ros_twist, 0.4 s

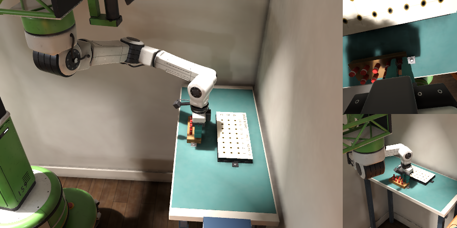R 746 197 864, 0 0 -100, 14 -99 0, 13. Base. Camera 861 -804 1778, -17 76 -63, 98 21 -1

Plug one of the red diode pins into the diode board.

twist: {linear: {x: -0.001, y: 0.000, z: 0.015}, angular: {x: 0.00, y: 0.00, z: 0.00}}
gripper: {position: 0.001}
cmd_vel: {linear: {x: 0.000, y: 0.000}, angular: {z: 0.000}}
